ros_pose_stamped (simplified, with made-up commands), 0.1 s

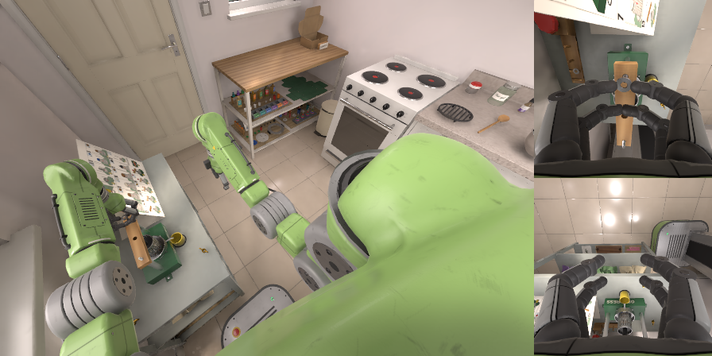R 545 -186 237, 0 0 -100, -100 1 0, 49, tips 18 -33 147, 18 33 147, -18 33 147, -18 -33 147. L 615 182 214, 0 6 -100, -4 -100 -6, 15, tips 18 16 132, 18 -15 132, -18 -6 130, -18 6 130. Base. Camera 93 -46 847, 47 -36 -81, -61 -79 0
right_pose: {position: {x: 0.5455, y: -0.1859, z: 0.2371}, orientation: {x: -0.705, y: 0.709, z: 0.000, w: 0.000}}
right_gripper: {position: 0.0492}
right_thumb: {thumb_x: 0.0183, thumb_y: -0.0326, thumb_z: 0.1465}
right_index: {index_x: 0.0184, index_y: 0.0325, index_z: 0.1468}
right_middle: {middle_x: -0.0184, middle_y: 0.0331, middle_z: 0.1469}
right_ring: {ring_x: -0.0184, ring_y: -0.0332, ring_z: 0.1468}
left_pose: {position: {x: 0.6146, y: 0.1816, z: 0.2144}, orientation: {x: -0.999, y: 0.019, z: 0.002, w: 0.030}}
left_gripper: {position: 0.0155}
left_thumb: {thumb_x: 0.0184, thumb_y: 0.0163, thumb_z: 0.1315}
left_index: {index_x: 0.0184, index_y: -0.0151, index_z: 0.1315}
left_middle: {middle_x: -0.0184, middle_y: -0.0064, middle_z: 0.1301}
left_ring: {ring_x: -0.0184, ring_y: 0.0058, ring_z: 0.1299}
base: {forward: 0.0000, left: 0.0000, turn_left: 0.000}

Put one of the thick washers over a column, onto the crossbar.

right_pose: {position: {x: 0.5453, y: -0.1856, z: 0.2371}, orientation: {x: -0.705, y: 0.709, z: 0.000, w: 0.000}}
right_gripper: {position: 0.0494}
right_thumb: {thumb_x: 0.0183, thumb_y: -0.0326, thumb_z: 0.1461}
right_index: {index_x: 0.0184, index_y: 0.0324, index_z: 0.1469}
right_middle: {middle_x: -0.0184, middle_y: 0.0330, middle_z: 0.1470}
right_ring: {ring_x: -0.0184, ring_y: -0.0331, ring_z: 0.1469}
left_pose: {position: {x: 0.6155, y: 0.1792, z: 0.2146}, orientation: {x: -0.999, y: 0.019, z: 0.000, w: 0.028}}
left_gripper: {position: 0.0006}
left_thumb: {thumb_x: 0.0184, thumb_y: 0.0119, thumb_z: 0.1288}
left_index: {index_x: 0.0184, index_y: -0.0072, index_z: 0.1279}
left_middle: {middle_x: -0.0184, middle_y: -0.0022, middle_z: 0.1280}
left_ring: {ring_x: -0.0184, ring_y: 0.0016, ring_z: 0.1277}
base: {forward: 0.0000, left: -0.0001, turn_left: 0.000}
